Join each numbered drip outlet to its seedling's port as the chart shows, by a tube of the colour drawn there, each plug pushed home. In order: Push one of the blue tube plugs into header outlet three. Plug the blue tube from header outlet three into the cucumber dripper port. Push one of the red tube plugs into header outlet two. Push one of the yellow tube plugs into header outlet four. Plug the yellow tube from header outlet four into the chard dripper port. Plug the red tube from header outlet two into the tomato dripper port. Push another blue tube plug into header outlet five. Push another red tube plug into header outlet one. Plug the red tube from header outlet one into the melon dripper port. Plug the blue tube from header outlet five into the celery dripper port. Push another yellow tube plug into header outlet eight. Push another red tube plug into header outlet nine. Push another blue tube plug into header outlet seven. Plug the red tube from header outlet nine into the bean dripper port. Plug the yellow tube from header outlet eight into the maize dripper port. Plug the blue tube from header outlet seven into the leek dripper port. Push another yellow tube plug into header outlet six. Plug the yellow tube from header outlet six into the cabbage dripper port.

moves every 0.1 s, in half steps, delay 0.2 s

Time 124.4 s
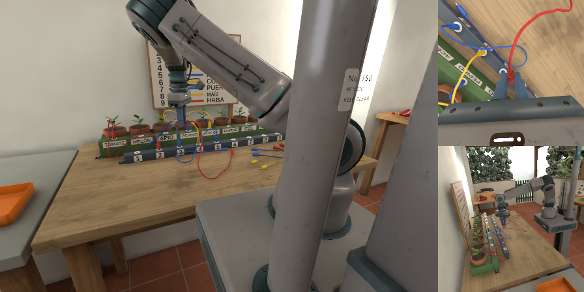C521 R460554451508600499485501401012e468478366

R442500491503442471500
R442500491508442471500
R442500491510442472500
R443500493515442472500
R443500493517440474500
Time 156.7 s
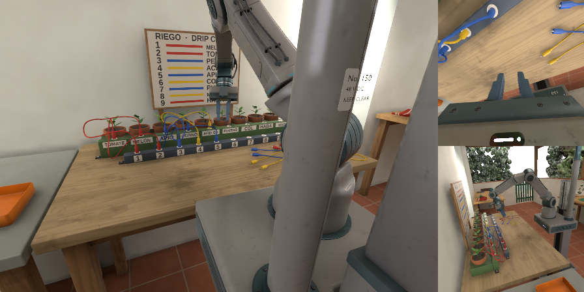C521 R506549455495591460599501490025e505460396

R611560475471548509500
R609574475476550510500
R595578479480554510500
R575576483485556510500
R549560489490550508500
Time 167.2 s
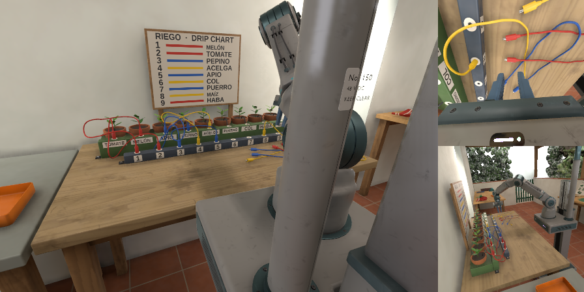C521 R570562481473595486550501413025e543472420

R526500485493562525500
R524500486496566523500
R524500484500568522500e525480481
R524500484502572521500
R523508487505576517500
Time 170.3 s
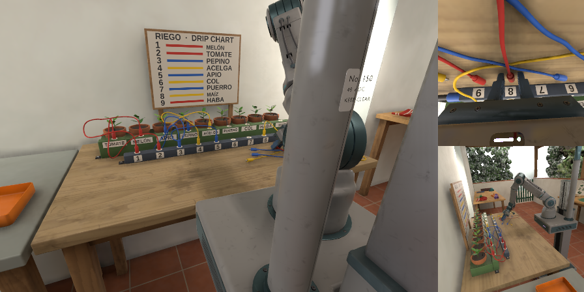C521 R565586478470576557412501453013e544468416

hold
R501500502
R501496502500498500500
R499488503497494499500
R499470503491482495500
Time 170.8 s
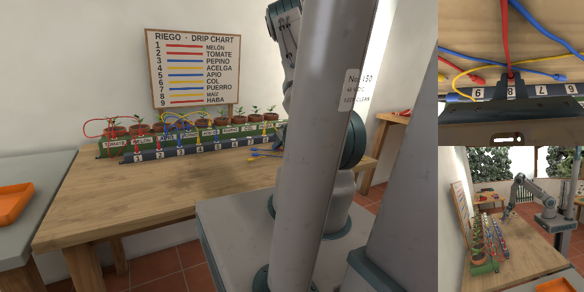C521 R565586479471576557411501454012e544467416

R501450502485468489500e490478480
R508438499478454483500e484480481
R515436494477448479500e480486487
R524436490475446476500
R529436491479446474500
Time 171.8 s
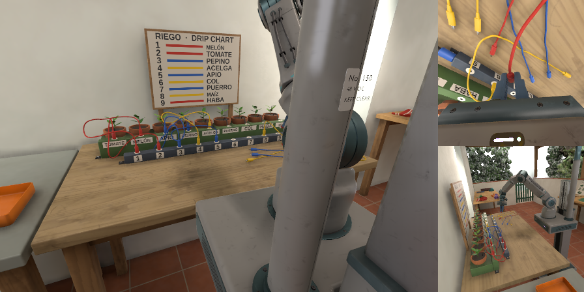C521 R573559478477597509468501405012e538462411

R528462549497446467500
R527470556502446467500
R526476559505446465500
R519482563508446467500
R511490565511446468500
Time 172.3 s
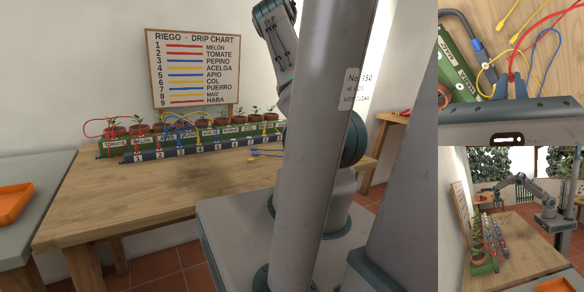C521 R582548491509600503522501402012e534467415

R497506562514446471500e471510503
R482520557518446471500
R471536544521446472500
R466546533524444473500
R468556522526444479500
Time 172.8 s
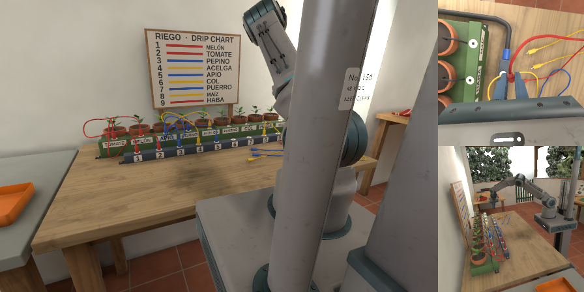C521 R580551506529592525565500424012e527469415

R474562515527446481500
R488560507526450485500
R498552501525454488500
R505538496523462493500
R504526494519470494500
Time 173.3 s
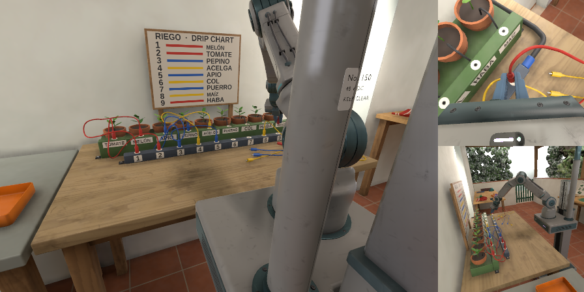C521 R575566510524578558592499462012e538464412

R500512496514480497500
hold
R499500498501498502500
hold
hold
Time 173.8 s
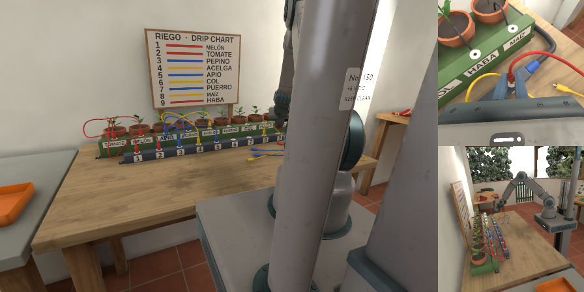C521 R576569509517571568597499476012e554462411

R500510500
R500522500500498500500
R500528500499498498500
R500522500
R496514502
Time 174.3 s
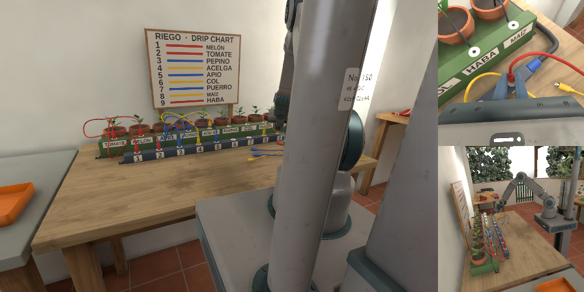C521 R576572509516571568597500477012e556463412

hold
R500506500
hold
hold
R498510501
R498518501
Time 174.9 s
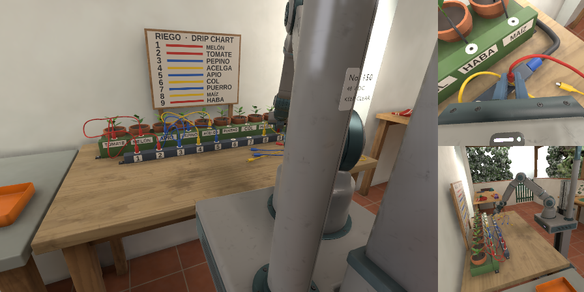C521 R576574509517571568597499477012e556465413

R499524503
R499528503
R500528504
hold
hold
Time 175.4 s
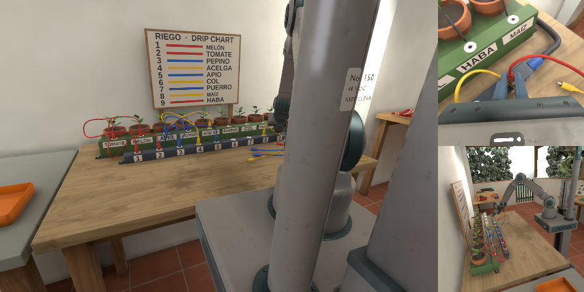C521 R576576509517570569597499477012e556466414

hold
R501512502
R500504500
R500502500
hold
hold
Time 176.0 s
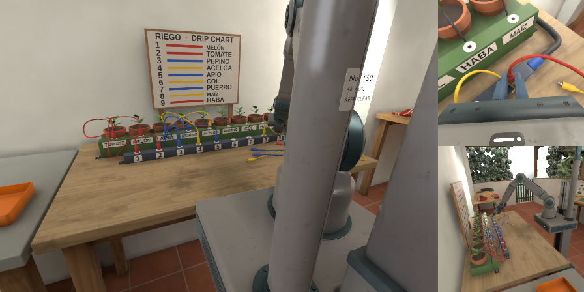C521 R576576509517571569597499477012e556466414

R500502500500500500512
hold
hold
hold
R498494496
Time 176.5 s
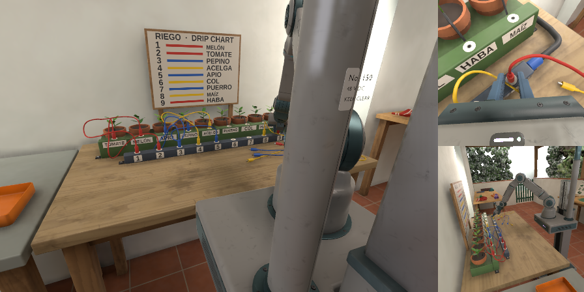C521 R576576509517571568597499477024e556466414

R496484491501498502500
R493464477497502503500
R489446463488510503500
R481438454477518507500
R473444450470526510500
R475452450465532514500e394484472
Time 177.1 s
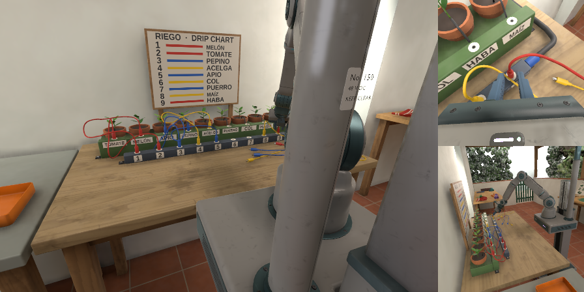C521 R575569505517573566597500475024e552460409

R472466453462536518500e419500487
R477482455457540522500
R475496460457542526500
R473502461457542528500
R473502461461542531500
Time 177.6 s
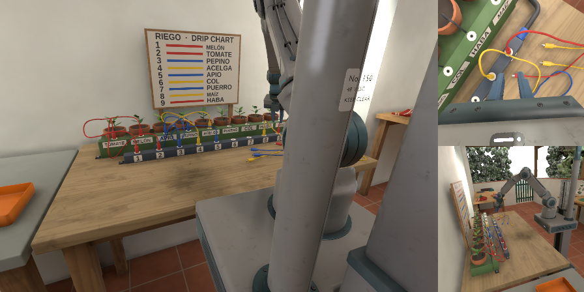C521 R567559491518594530584501446024e529458405

R476500462464542534500
R474500463466540540500
R474500463469540541500
R473504461472540544500
R473510461475542545500
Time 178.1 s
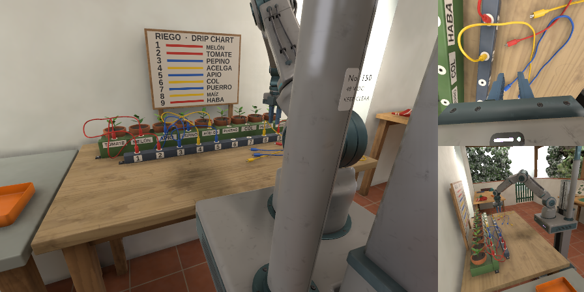C521 R560559481492600496559501419024e535463411

R476524462480542547500
R477542464483540548500
R479558470487540548500
R485566478491540547500
R493554488493532537500
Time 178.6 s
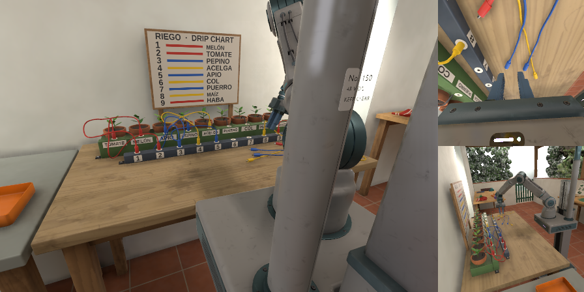C521 R555564473455588488529502404024e545465414

R498534496496522528500
R498514501
R500506500500504504500
hold
hold
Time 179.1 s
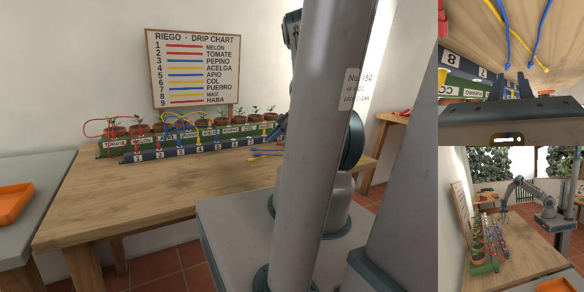C521 R553575470429571497505501400024e557473419

R488508486500500500496
R471516471
R461524462500498500500
R459526458
R459530458e478494498
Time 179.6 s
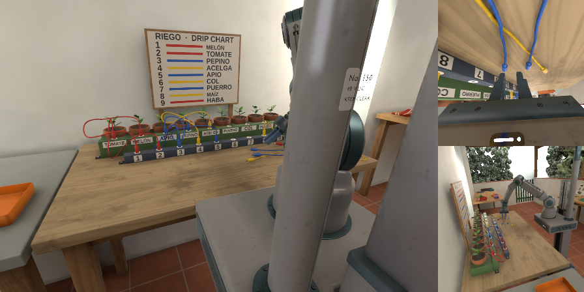C521 R550577467429570498504501400020e556472419

R463530461
R473528472
R488524486500498500500
R491524495
R494516500
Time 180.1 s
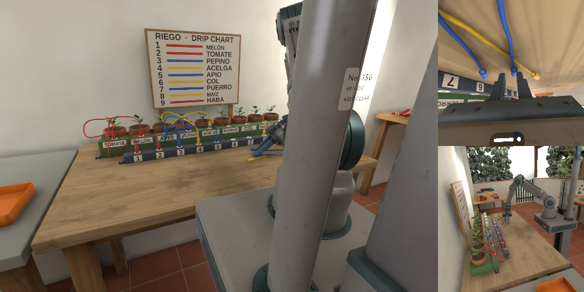C521 R541584457429570497505501400021e552470418

hold
R496512502
hold
hold
hold
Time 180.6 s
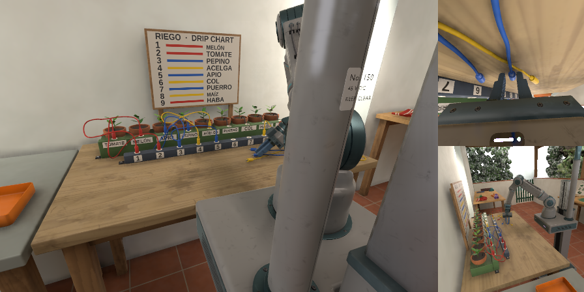C521 R540586457429570496506501400020e552472419

R495504498
R493500494502502499480
R493500494
R495500498502500499500
R498500501
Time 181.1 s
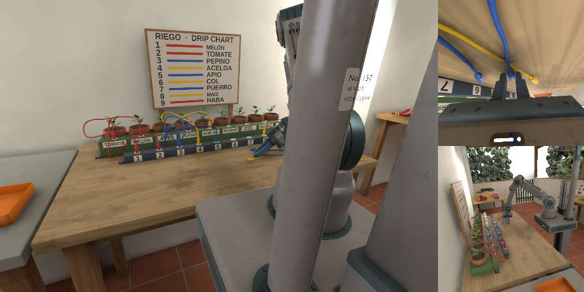C521 R539585456429570497506501400012e551471419

R498498501
R501488502500498500500
R502474506500494496500
R503450514502486484500
R498428522505474470500
